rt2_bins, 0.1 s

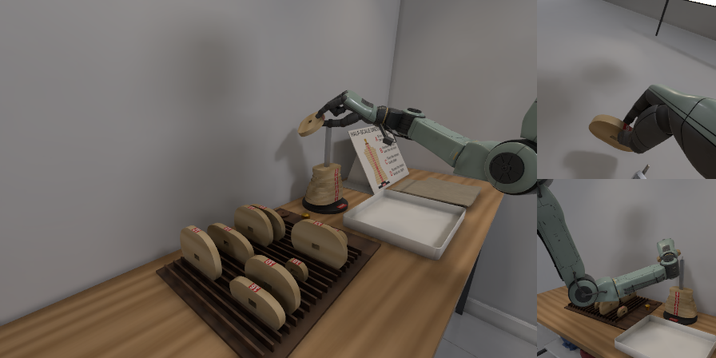R 642 -238 343, 92 9 -38, 32 40 86, 1, tips 19 42 148, 21 71 150, 8 54 75, -13 51 67. Camera 285 552 416, 57 -76 -31, -81 -59 -2

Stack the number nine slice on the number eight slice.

0 124 121 131 137 118 120 255 128 128 128 128 128 128 128 128 128 128 128 128
